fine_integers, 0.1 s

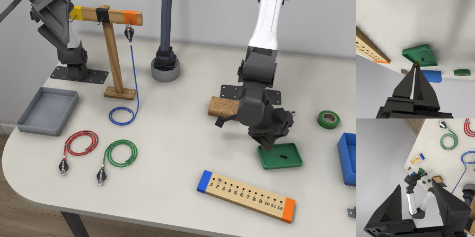R 348 -145 347, 26 73 -64, -50 -46 -73, 75. L 313 345 50, 22 57 -79, -92 38 2, 5. Camera 895 204 767, -66 -12 -74, -17 99 0
34776,-14479,34742,-21322,7457,-135,7500,31332,34450,5014,-14184,21314,5070,548

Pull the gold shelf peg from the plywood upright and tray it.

34776,-14472,34722,-21328,7459,-148,7500,31487,34484,5053,-14180,21260,5047,0
